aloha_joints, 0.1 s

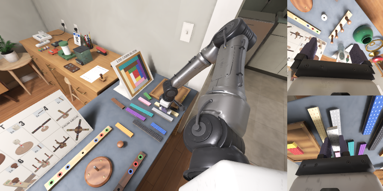R joints 41 116 -98 123 76 -35 38, 130 -573 77, 0 0 -100, 42 91 0, 24. L joints 97 24 -85 103 98 -96 80, 479 42 335, 0 0 -100, 0 100 0, 94. Torso joints 402. Base. Head -79 47. Camera 175 -78 711, 13 -67 -73, -98 -19 0
[1.695, 0.410, -1.479, 1.793, 1.714, -1.682, 1.396, 1.00, 0.714, 2.026, -1.705, 2.152, 1.323, -0.614, 0.658, 0.26, 0.402, 0.000, 0.000, 0.000, -1.376, 0.822]

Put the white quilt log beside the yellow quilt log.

[1.695, 0.410, -1.479, 1.793, 1.714, -1.682, 1.396, 1.00, 0.736, 2.028, -1.723, 1.962, 1.587, -0.597, 0.327, 0.00, 0.402, 0.000, 0.000, 0.000, -1.376, 0.822]
